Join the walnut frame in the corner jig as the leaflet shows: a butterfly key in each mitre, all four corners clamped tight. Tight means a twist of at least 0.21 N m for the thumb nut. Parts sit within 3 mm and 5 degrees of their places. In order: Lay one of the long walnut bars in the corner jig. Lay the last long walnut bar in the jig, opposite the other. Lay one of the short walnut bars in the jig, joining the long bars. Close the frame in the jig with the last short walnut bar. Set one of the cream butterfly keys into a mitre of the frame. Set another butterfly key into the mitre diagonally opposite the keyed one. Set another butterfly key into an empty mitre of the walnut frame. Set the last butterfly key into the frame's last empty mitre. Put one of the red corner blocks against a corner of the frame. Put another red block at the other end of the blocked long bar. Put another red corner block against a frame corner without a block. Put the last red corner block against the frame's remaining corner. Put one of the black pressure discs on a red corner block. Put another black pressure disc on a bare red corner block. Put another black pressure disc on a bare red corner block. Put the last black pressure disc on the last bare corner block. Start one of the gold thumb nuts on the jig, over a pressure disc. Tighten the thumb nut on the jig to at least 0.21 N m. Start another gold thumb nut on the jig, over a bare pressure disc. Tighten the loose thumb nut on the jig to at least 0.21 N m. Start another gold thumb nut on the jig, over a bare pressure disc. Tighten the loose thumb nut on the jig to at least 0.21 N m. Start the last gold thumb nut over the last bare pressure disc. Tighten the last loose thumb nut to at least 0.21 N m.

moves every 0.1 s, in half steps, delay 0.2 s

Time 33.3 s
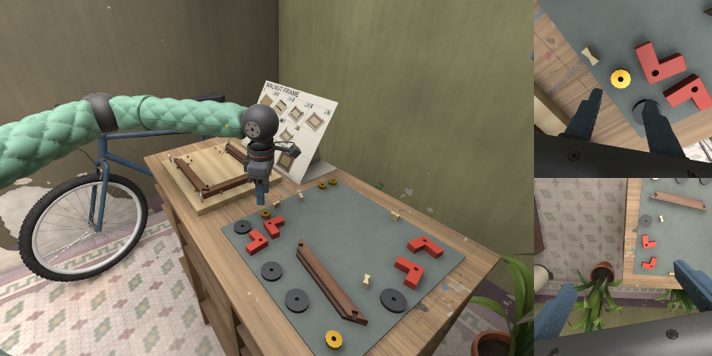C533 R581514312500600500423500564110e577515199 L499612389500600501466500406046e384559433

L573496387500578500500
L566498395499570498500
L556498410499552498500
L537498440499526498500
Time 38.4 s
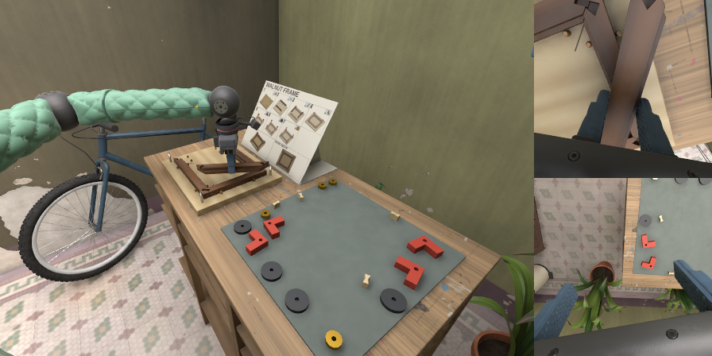C533 R581514312500600500423500564110e577514198 L466610437500600500513500401031e339559434

L422494615500454500500
Re500500515 L421496613500454500500e462498492
L427496605502464499500e471496493
L433496597502474499500e480498495
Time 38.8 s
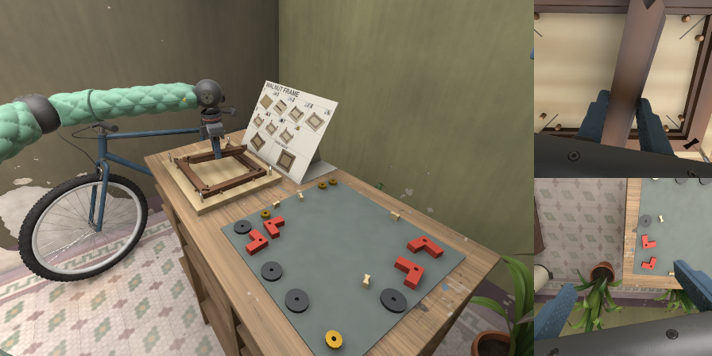C533 R581514312500600500423500564110e576514198 L449610462500600499546499411031e326559432

L448496575501486502500
L465498547501494502500
L485496521
L495496505502500499500
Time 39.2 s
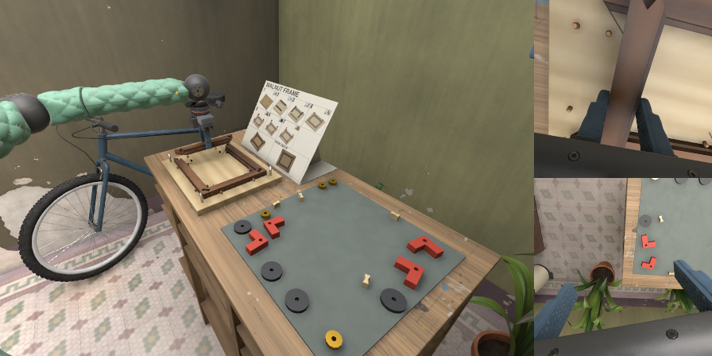C533 R581513312500600500423500564110e576514198 L439610478500600499557500418031e321559431

hold
hold
hold
hold
L501496496
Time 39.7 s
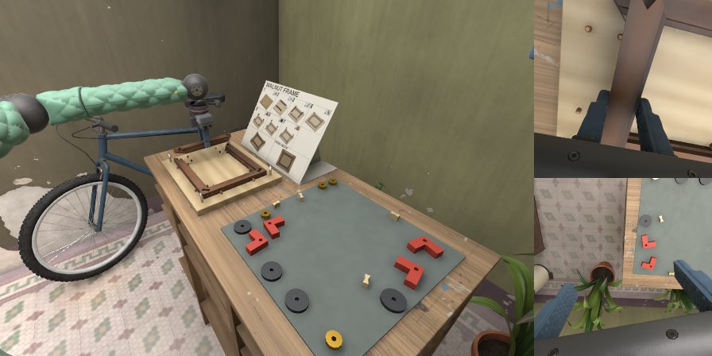C533 R581514312500600500423500564110e576514198 L438610479500600500557500418031e320559431

hold
hold
hold
L489500513
L477504529
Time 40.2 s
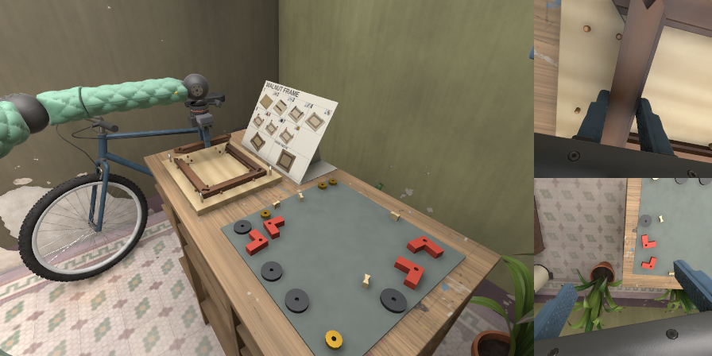C533 R581514312500600500423500564110e576514198 L438610479500600500557500418031e321559431

L467512540
L466520543
L479528529
L492530508
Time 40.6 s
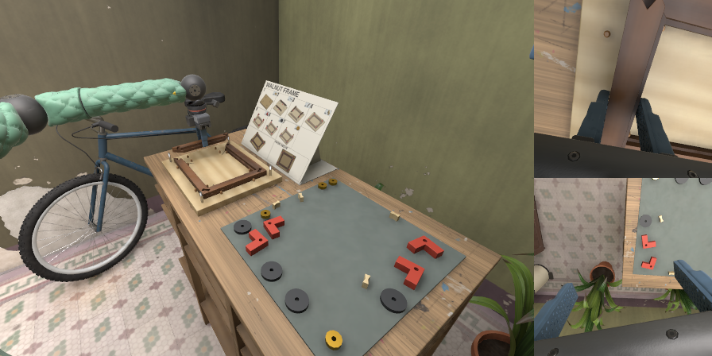C533 R581514312500600500423500564110e576514198 L433613487500600500557500418031e319560430

L499524498
L499516498
L501508496
L502504493
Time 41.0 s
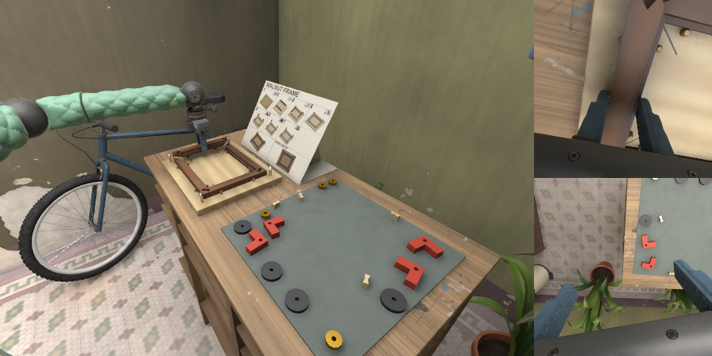C533 R581514312500600500423500564110e576514198 L432619488500600500557500418031e319562430

L502502493
L502502493
L501502496
L501502498
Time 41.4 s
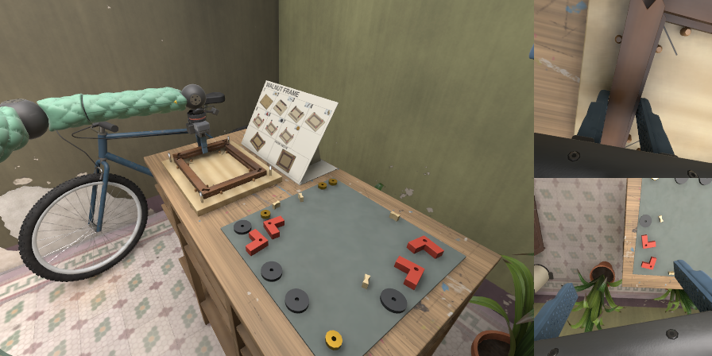C533 R581514312500600500423500564110e576514198 L432621487500600500557500418031e319563430

L499504498
L499508498
L499510498
L499508498
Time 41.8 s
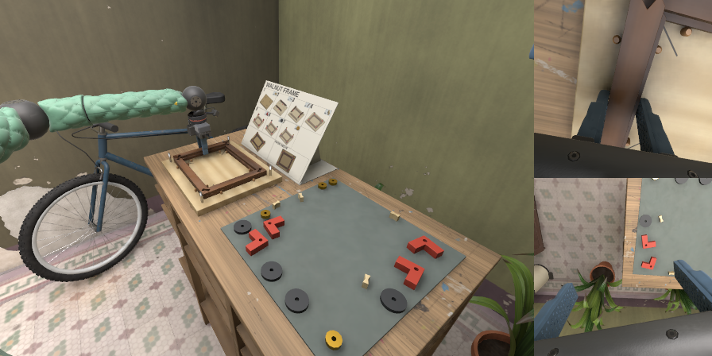C533 R581514312500600500423500564110e576514198 L433623487500600500557500418031e319563430

hold
hold
L499498498
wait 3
L499498498500500500514
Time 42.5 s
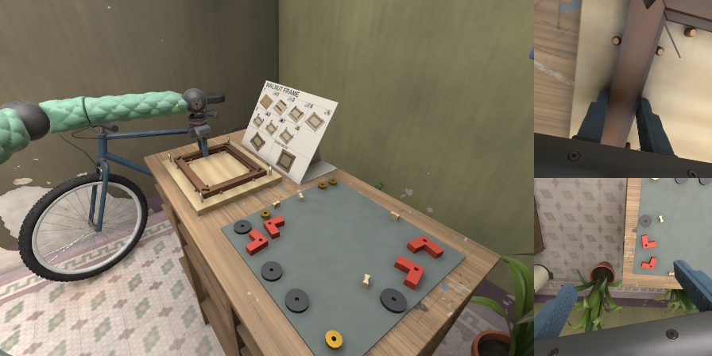C533 R581514312500600500423500564110e576514198 L433624487500600500557500418031e319564430

L499498498500500500509
hold
hold
L498486499
L497466497
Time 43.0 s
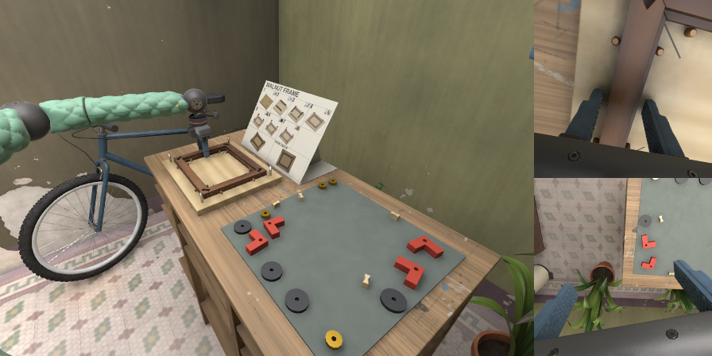C533 R581514312500600500423500564110e576514198 L433624487500600500557500418042e319564430

L501448496
L505440495e521480507
L522448482
L549466460500502500500
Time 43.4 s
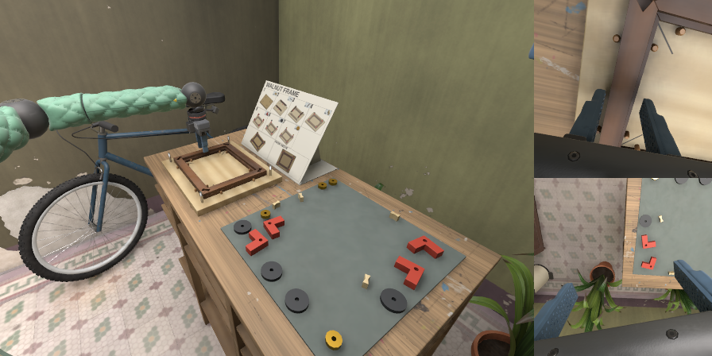C533 R581514312500600500423500564110e576514198 L433616487500600500557500418040e319561430

L578484437500508500503
L599492423500512500500
Re501500512 L608496416500514500500e586500518
L610496411500516500494
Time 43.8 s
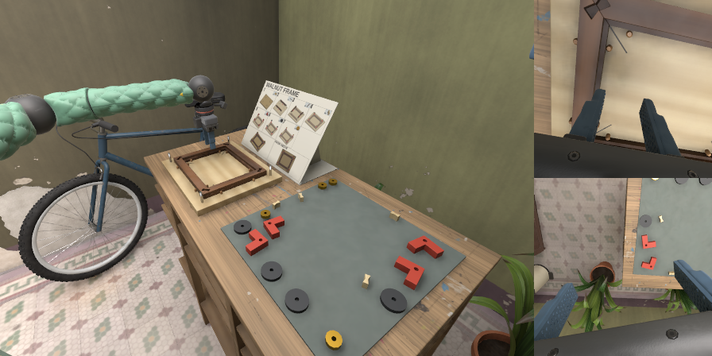C533 R581514312500600500423500564110e576514198 L448611475500600500553500415043e328560432

L609494412500518500500
L609498412500518500500
L609498414499516498500
L612498411499516498500e613506504
